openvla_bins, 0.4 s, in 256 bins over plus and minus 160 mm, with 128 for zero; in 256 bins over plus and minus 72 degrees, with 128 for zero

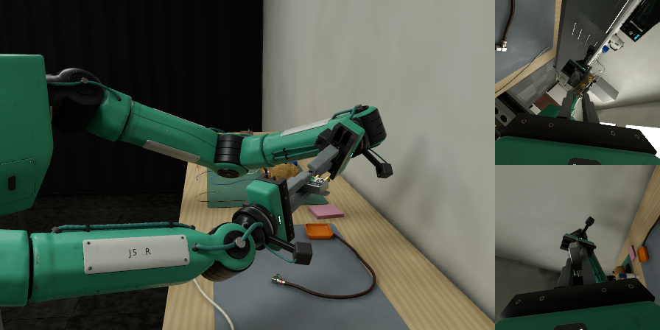R 98 33 765, 63 -44 64, 17 88 44, 16. L 117 11 800, -63 43 -65, 23 -69 -69, 19. Camera 441, 0 -97 -26

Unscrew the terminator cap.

128 128 128 128 128 128 0 127 128 128 115 137 114 0
